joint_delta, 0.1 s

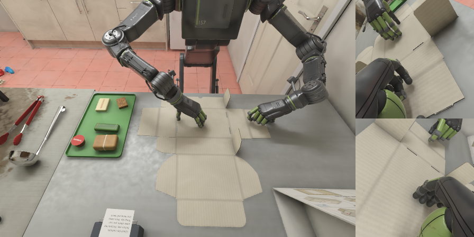R joints 67 40 -79 88 98 -56 -46, 488 -102 15, 2 0 -100, 11 99 1, 78, tips 16 -1 124, 21 93 125, 4 91 124, -12 93 122, -27 94 107. L joints 50 46 -55 80 104 -71 -70, 487 195 6, 2 -13 -99, -2 99 -13, 36, tips 15 -11 112, 15 -82 112, 6 -44 75, -10 -40 66, -21 -39 60. Torso joints 377. Base. Camera 952 -154 588, -63 0 -77, -1 100 1

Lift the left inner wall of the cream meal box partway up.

R488497493489497503489497t499503500i500498501m500501501r500500500l500501500 L500499501493503497495499t500499500m500500500r500500500l499500500 B500500500
